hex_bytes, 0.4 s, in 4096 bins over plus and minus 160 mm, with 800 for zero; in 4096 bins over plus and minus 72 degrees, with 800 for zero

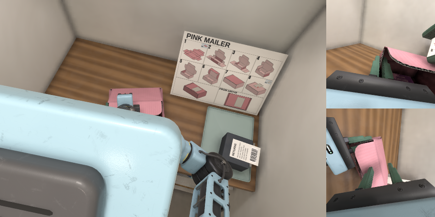R -85 725 373, -7 74 67, -7 -67 73, 41. L -163 800 399, -8 1 100, 100 -2 8, 9. Base. Camera 915, 6 90 44, 100 -6 0

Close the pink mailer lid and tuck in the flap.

8008008008008008009FD7FF7FD7FE80E802800FFF800800800
